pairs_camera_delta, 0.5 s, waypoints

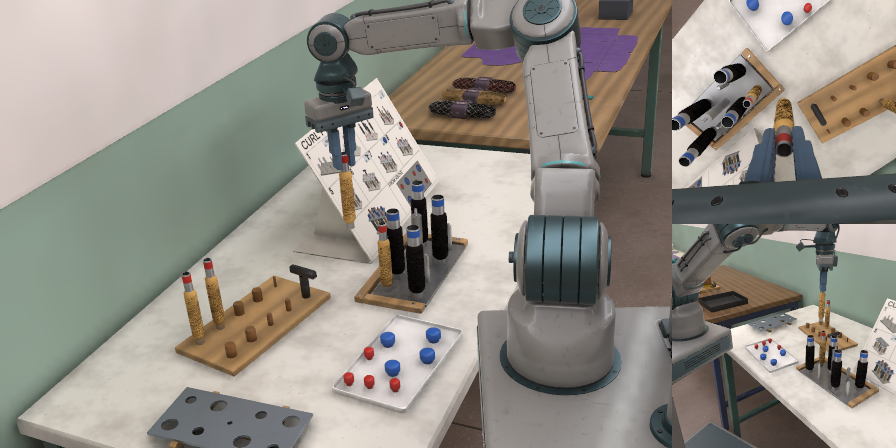R 14 -114 1520, 10 89 45, -89 28 -37, 15. Base. Camera 906, -10 -88 -46

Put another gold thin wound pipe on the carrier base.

position x=+127 y=-14 z=+45 rotation rx=-0.1 ry=+0.2 rz=-0.2 grip=-4 | base forward=+0 left=+0 turn_left=+0.0
